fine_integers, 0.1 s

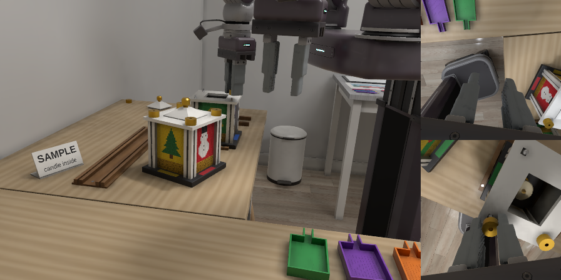R 330 10 146, 0 1 -100, 37 -93 -1, 21. L 302 346 218, 0 0 -100, 87 -50 0, 32. Base. Camera 452 899 314, -7 -95 -32, -100 7 3
33038,975,14642,-30814,-5829,7,2078,30248,34618,21761,27175,15693,45,3182,0,0,0

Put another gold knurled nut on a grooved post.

33505,1095,13726,-30804,-5822,-53,0,30268,34622,21750,27182,15697,44,3182,14,20,1
